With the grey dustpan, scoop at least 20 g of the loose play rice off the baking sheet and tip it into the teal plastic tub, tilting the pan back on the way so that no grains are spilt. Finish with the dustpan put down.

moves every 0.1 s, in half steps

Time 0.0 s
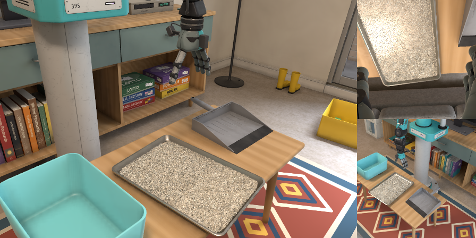C529 R509569443500600500569500572106t500436622i519562623m500562623r481562623

hold
R501504507501504498500t500503500i500496500m500496500r500496500
R506512518500512496500t500507500i500493500m500493500r500493500
R509520530499522491500t500510500i500491500m500491500r500491500
R513526540500528489500t500510499i500490499m500490499r500490499
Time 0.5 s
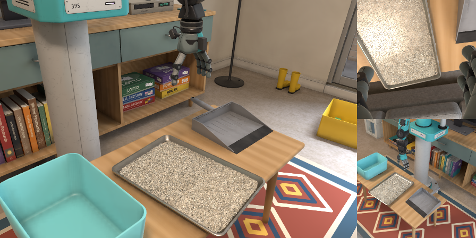C529 R511573447505600500577496563095t500444622i519554624m500554624r481554624

R516530546501532487500t500509499i500490499m500490499r500490499
R515532547499534487500t500508500i500489500m500489500r500489500
R515532547499534487500t500507500i500489500m500489500r500489500
R515530547499534487500t500506500i500489500m500489500r500489500
R515530547501534487500t500507500i500489500m500489500r500489500
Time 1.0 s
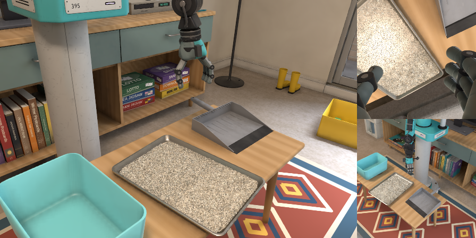C529 R516581461517599496593486535068t500454622i519537623m500537623r481537623

R515532547501534487500t500508499i500488500m500488500r500488500
R516532546499534487500t500509499i500488500m500488500r500488500
R516530546499532487500t500510500i500488500m500488500r500488500
R515532547499532487500t500510500i500489500m500489500r500489500
R517532548500534485500t500510500i500495500m500495500r500495500
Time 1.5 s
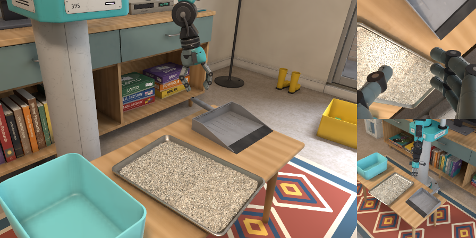C529 R520590474526596489596474504040t500466622i519521623m500521623r481521623

R517530548500534485500t500511500i500496500m500496500r500496500
R515530547499534487500t500511500
R515532547499534487500t500501500
R515532547499534487500t500507498i500495499m500495499r500495499
R517532548501534487500t500502500i500499500m500499500r500499500
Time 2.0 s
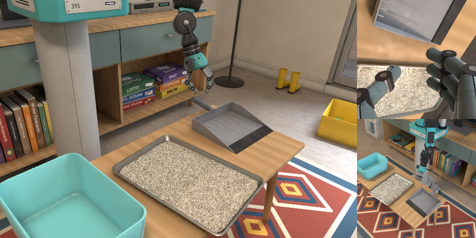C529 R525599487533592479589462474026t500476621i519517623m500517623r481517623

R517536548501534487500t500505500
R516542550499534487500t500504500
R516550550499534487500t500507498i500497499m500497499r500497499
R518558551499534487500t500501500i500501500m500501500r500501500
R517566553499534487500t500501500
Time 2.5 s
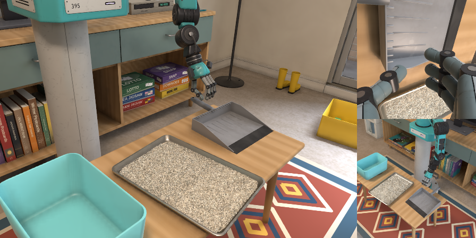C529 R530613501535588468570452447021t500481621i519516623m500516623r481516623

R515560547500528489500t500499501
R511546535499522491500
R507528520500514494500
R503512508
hold
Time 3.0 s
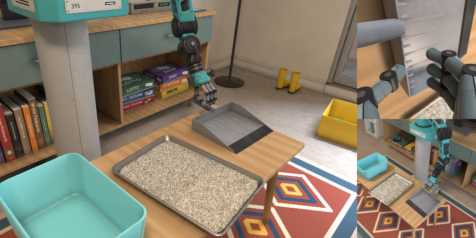C529 R532622507535586463559449438023t500480622i519518623m500518623r481518623

hold
R500502500
R500518500
R500538500
R500550500
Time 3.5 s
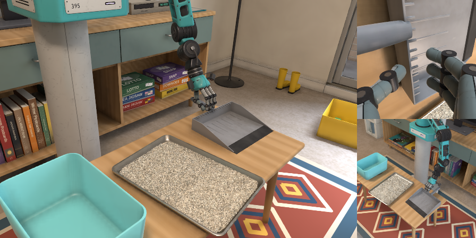C529 R532627507535586463559449438023t500480622i519518623m500518623r481518623

R498556499
R498552499
R500542500
R500522500
R500506500
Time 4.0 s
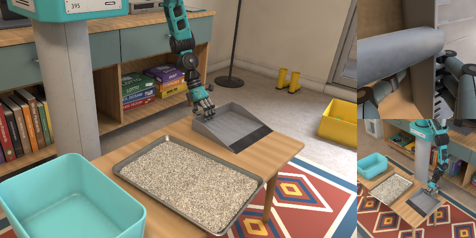C529 R532638507535586463559449438022t500481622i519518623m500518623r481518623

hold
Rt500501500i500499500m500499500r500499500
Rt500505500i500495500m500495500r500495500
hold
Ri500495500m500495500r500495500
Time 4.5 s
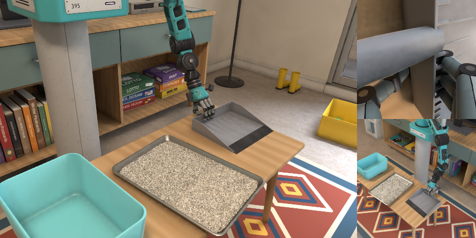C529 R532638507535586463559449438015t500484622i519514623m500514623r481514623

Rt500505500i500495500m500495500r500495500
Ri500495500m500495500r500495500
Rt500504500i500495500m500495500r500495500
Rt500505500i500495500m500495500r500495500
Ri500495500m500495500r500495500
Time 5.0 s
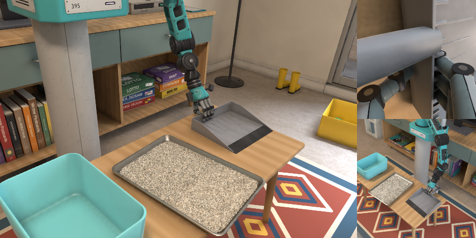C529 R532638507535586463559449438003t500490622i519508623m500508623r481508623

Rt500505500i500495500m500495500r500495500
Rt500504499i500497499m500497499r500497499
Rt500512493i500493496m500493496r500493496
Rt500520488i500489494m500489494r500489494
Rt500522486i500488493m500488493r500488493
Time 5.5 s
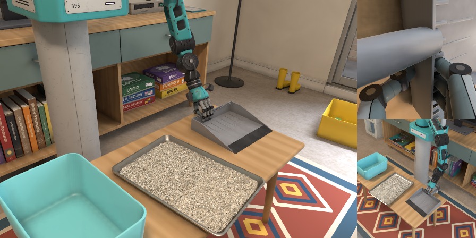C529 R532638507535586463559449438000t500492621i519506623m500506623r481506623

Rt500521487i500487494m500487494r500488494
hold
Rt500520488
hold
hold
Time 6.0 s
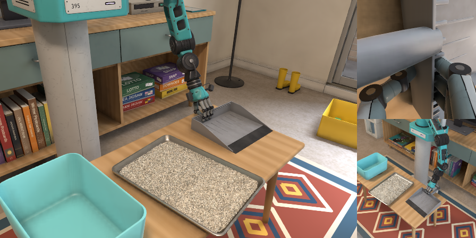C529 R532638507535586463559449438000t500493620i519506623m500505623r481505623

R500476494503506499500
R499452487507512499500
R500428480512518498500
R499412476513522499500t500520489i500488494r500486493
R500410474514526497500
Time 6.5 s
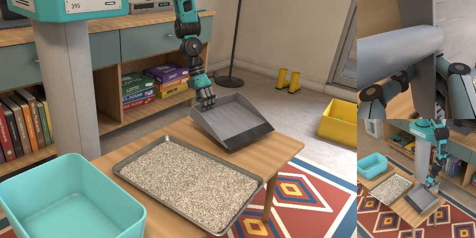C529 R531621502531589467549455425000t500493620i519506623m500506623r481506623

R499422476516530498500
R499442476518532499500
R500460478519530497500
R499472482519530497500
R499478482518530499500
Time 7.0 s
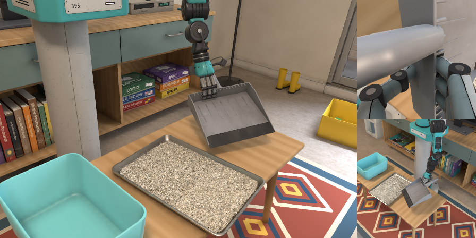C529 R531608497523594475523470407000t500493620i519506624m500506623r481506623

R501480483516530498500
R501480483517530496500t500519489i500486492m500487493
R499480482519530497500
R499480482519530497500
R499480482517530496500
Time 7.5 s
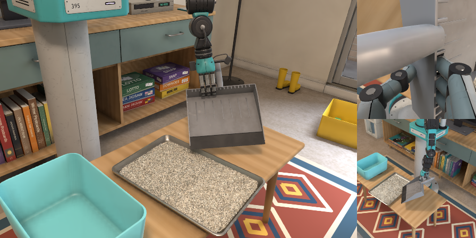C529 R531603492520597486494487401000t500493620i519506623m500506623r481505623

R501480483517530496500
R501478483518530499500
R498480484518530499500
R499480482517530496500
R497480481517528496500t500519490i500485492m500486493r500488495
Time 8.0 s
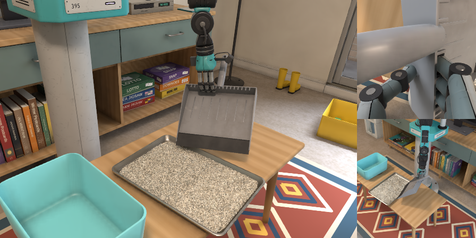C529 R530598487519598498466505406000t500493620i519507624m500506623r481505623

R499480482518528499500
R501480483518530499500
R498480484516530498500
R498480484516528498500
R499484487514522497500
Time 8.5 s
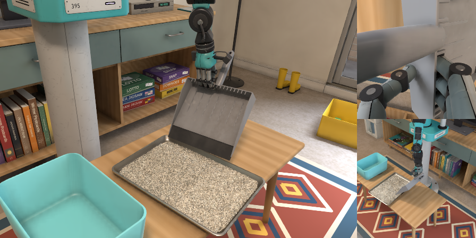C529 R530592483522597509442520421000t500493620i519507624m500506623r481505623

R498490490510516498500
R498494495504510500500
hold
hold
R505518493502492501500
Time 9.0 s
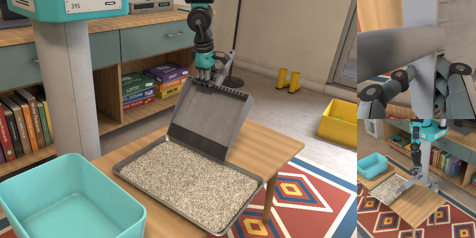C529 R530592482523597512438524425000t500493620i519507624m500506623r481505623

R508536490504486500500t500518490i500484491
R508536497
R508530508499498502500
R514532519487500510500
R519540527476500516500
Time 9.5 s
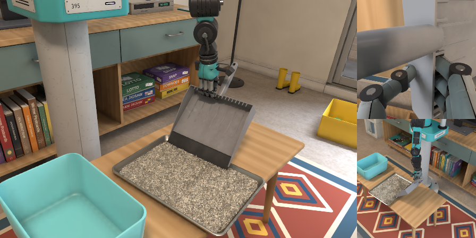C529 R533602484517598509442517421000t500493620i519506623m500506623r481505623

R521546528473500519500
R519552523470500520500
R511558515468500519500
R502560505470500520500
R493560491470502520500
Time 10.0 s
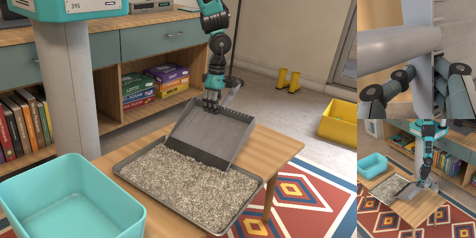C529 R536618487497598482441484421000t500493620i519506623m500505623r481505623

R483558478471502518500
R472552458473504517500
R465544440479506515500
R461534427485506511500
R458524424488506508500
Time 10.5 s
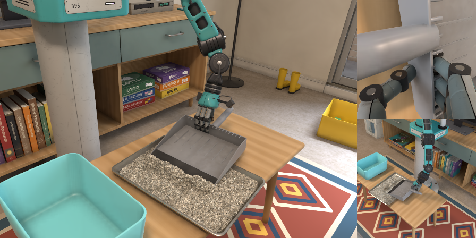C529 R527630472482592464442460429000t500493620i519505623m500505623r481505623

R456516423491508505500t500518491r500487493
R456514425491506505500
R469510446491504507500
R480502470487502510500
R488484488480498516500
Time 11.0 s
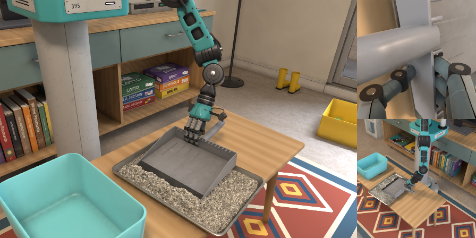C529 R518632457473586456443449435000t500493621i519505623m500505623r481506624

R491466501474494520500
R488444512471492523500
R487426521471490523500
R486412522471488523500
R483412521472488521500
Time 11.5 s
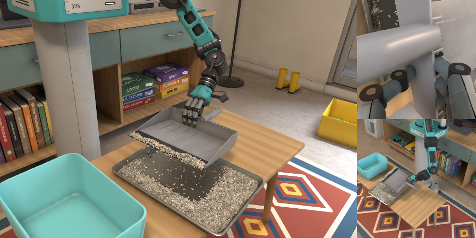C529 R515614461463566435461425446000t500492621i519505623m500505623r481506623

R482438518479488515500
R485466515485490509500
R490486509
R497494503
hold
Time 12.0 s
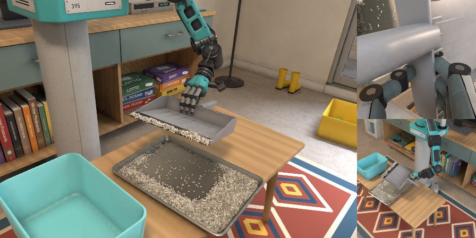C529 R512607463464559428468419451000t500492621i519505623m500505623r481506623

hold
hold
hold
hold
hold
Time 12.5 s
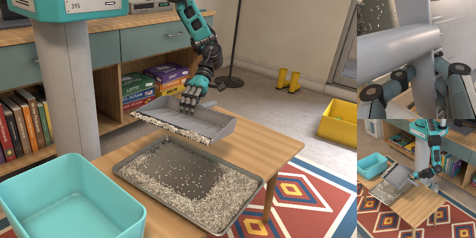C529 R512607463463559428468419451000t500492621i519505623m500505623r481506623

hold
hold
hold
hold
Rt500518491i500486492r500486492
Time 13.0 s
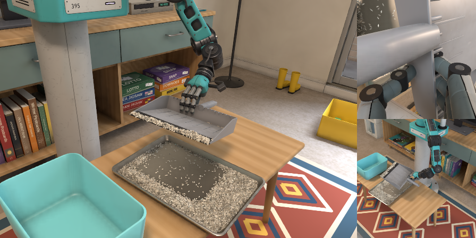C529 R512607463463559428468419451000t500492621i519505623m500505623r481506623

hold
hold
hold
hold
hold
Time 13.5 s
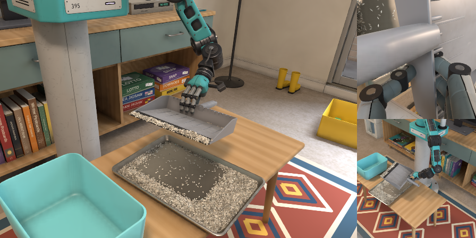C529 R512607463463558428468419451000t500492621i519505623m500505623r481506623

hold
hold
R490498487
R478498469498504499500
R469498450498508499500
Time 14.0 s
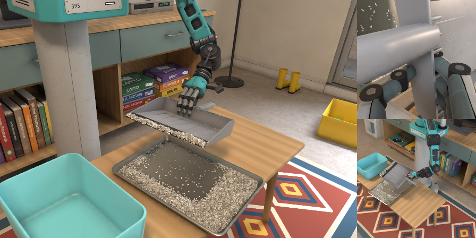C529 R509607458462558428467419451000t500492621i519505623m500505623r481506623

R461496438498508499500
R454496429496510498500
R452496423496512498500
R450496423498512499500
R450496423499510497500
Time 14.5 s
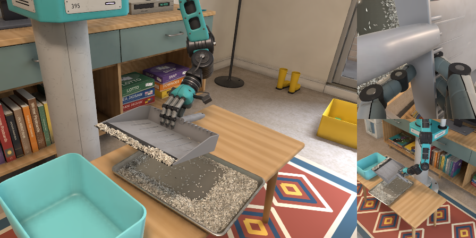C529 R496607438456559432461419456000t500492621i519505623m500505623r481506623

R450496423497510497500
R450494423496512498500
R452492423499512497500
R455490427503510493500
R462480441512506486500
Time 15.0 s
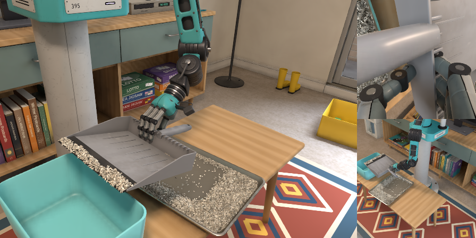C529 R483605417453563438453423458000t500492621i519505623m500505623r481506623

R473470461521504481500
R481466477525502478500
R486466486525500476500
R487466484524500473500
R484468480524500473500
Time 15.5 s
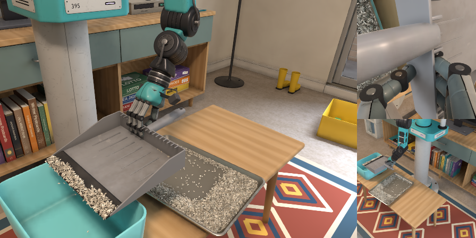C529 R478597411470585457437448443000t500492621i519505623m500505623r481506623

R480468476525500476500
R478468475525500476500
R479468474526500474500
R477470471526498474500
R475470468526498474500
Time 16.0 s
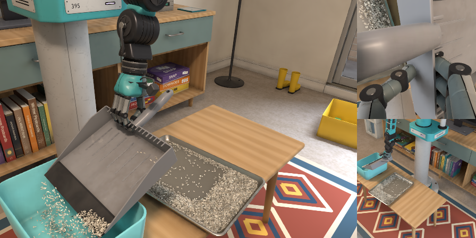C529 R472588404493598480428481433000t500493621i519506623m500505623r481505623

R471470466525500476500
R468470463525500476500t500517491m500486492
R465470459526498474500
R464470457526498474500
R465470455526498474500
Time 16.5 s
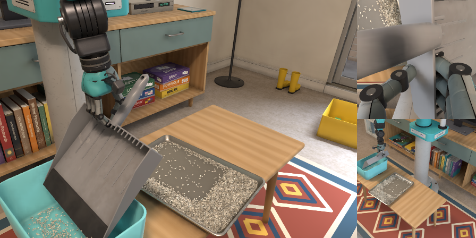C529 R463580393517598506429516432000t500493621i519506623m500506623r481505623

R465472455526498474500
R464472457526500474500t500516492i500484491
R464472457526500474500
R464472457526498474500
R465474459525498476500
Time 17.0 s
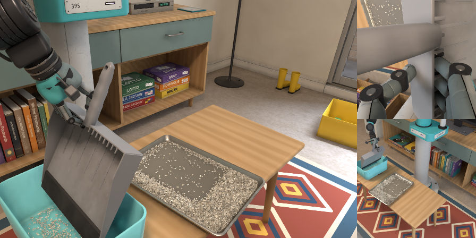C529 R454572382539587530438549439000t500493621i519506623m500505623r481504622

R468476463523500477500
R477482471516500483500
R484488480511500489500
R491494490505500493500
hold
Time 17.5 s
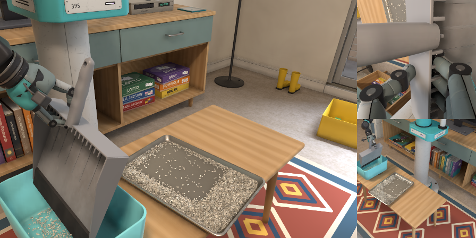C529 R449568376549578540445563446000t500492621i519506623m500505622r481504622

R500498500i500483490r500489494
R500498500500500500500
hold
hold
hold
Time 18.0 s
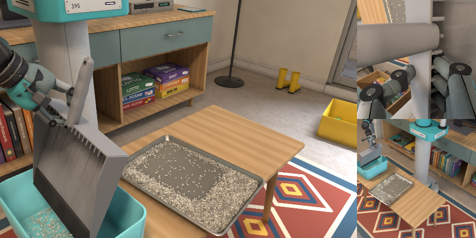C529 R449568376549577540445563446000t500492621i519506623m500505622r481504622

hold
hold
hold
R508484512498500499500
R519466527497498497500
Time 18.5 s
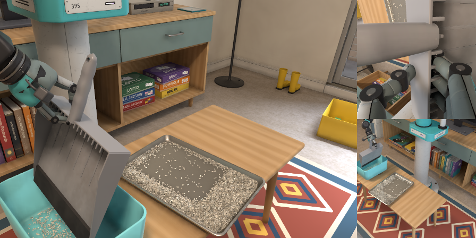C529 R450566378549577540445563445000t500492621i519506623m500505622r481504622

R528448542493498495500
R539436553492498494500
R547440563493496495500m500487493r500490495
R553454570495494496500
R560474573497494497500
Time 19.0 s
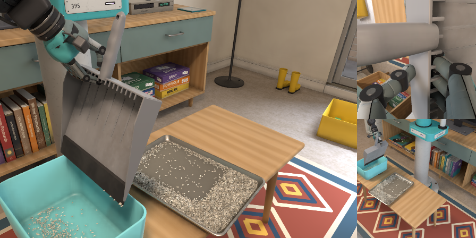C529 R463552395551577537450562440000t500492621i519506623m500505622r481504622

R564494575499494497500
R561520571498494499500
R555544564
R549566555500496500500
R543578548500496500500
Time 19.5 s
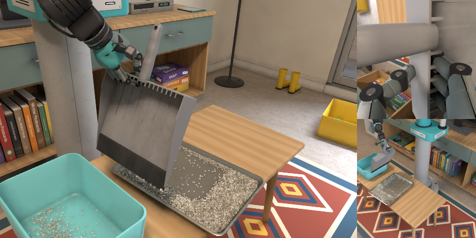C529 R479563413550577540453562438000t500492621i519506623m500505622r481504622

R541582543498496499500
R537582541498496499500
R530574537
R526566531500498500500
R523558527i500482489
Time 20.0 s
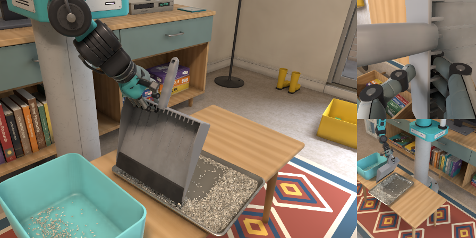C529 R488584423549577541455563436000t500492621i519506623m500505622r481504622

R523550529
R524542532
R528536538
R532528542
R538516549
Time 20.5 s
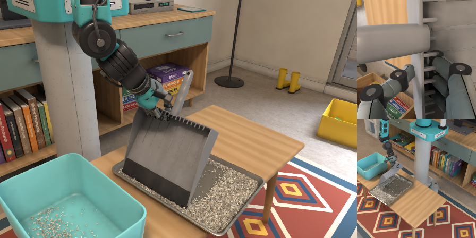C529 R496595434549577541455563436000t500492621i519505622m500504622r481504622

R540504554
R542488555498500499500
R541462552t500518491i500484491m500488494r500491496
R538444549497500503500
R536458548488502512500
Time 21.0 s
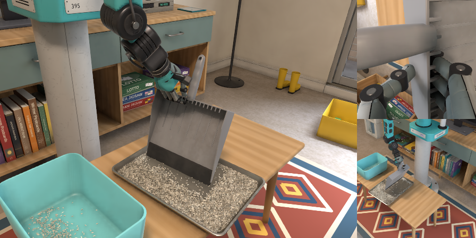C529 R507587448547579539453560435000t500492621i519505623m500505622r481504623

R536486550480504522500
R533506546478504527500
R532514544478504527500
R532518542476504527500
R532520542474504526500
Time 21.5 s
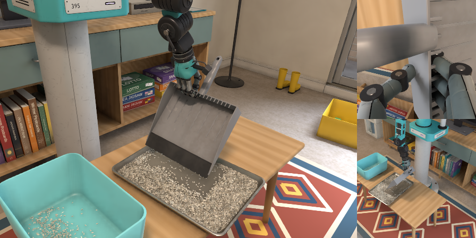C529 R516590461526595520439532428000t500492621i519506623m500505623r481504623

R532526542472504525500
R533536544472504525500
R533546546471502523500r500489494
R533554544469502522500
R535560545469502522500
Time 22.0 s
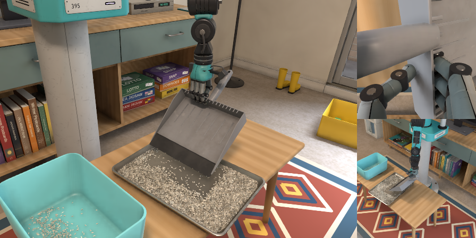C529 R525603472504600493433498426000t500492621i519506623m500505623r481505623

R535560547469500522500
R533560544470500520500
R532556542471500518500
R525544534477500514500
R518530525483500510500
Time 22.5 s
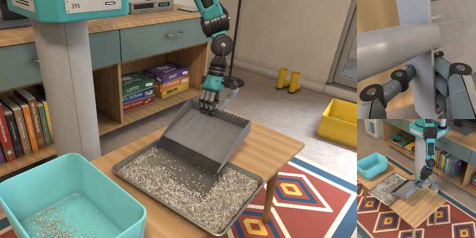C529 R533618483488595470436469430000t500493621i519506623m500506623r481505623

R510514513
hold
hold
hold
R500500500497500501500
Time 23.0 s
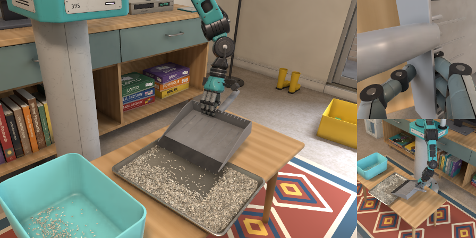C529 R533619484487594468436467430000t500493621i519506623m500506623r481506623

hold
Rr500487493
hold
hold
hold
